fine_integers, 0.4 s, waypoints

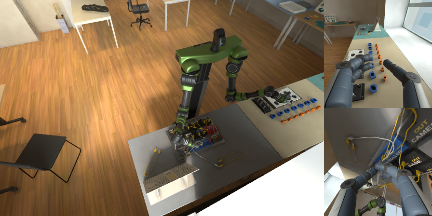R 482 -314 190, 1 57 -82, -82 -46 -34, 1, tips 0 -10 145, 12 2 143, -12 15 147. L 468 634 352, 15 93 -34, 98 -19 -9, 23, tips 0 21 145, 12 -20 146, -12 -20 146. Base. Camera 931 -788 1520, -56 22 -80, 38 93 -1
48184,-31423,19008,-22772,11914,3579,117,0,-986,14460,1152,177,14267,-1151,1506,14721,46818,63437,35245,-16465,-12622,-10631,2333,0,2061,14534,1151,-1953,14634,-1152,-2011,14636,0,0,0

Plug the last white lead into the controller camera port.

45316,-30891,12681,-20856,13084,5576,0,0,574,13703,1151,-278,14065,-1152,-743,13670,46826,63449,35238,-16467,-12624,-10632,2333,0,2061,14534,1151,-1953,14634,-1152,-2011,14636,-2,3,0
